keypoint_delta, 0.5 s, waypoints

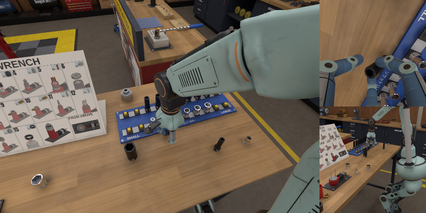R 33 504 303, 0 100 1, -19 -1 98, 25, tips 0 -27 147, 14 6 145, -17 7 146. Base. Camera 565, 0 75 66, 100 0 0

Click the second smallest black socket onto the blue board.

R497499510502498500508502472t500500500i491499496m510499496 B500500500
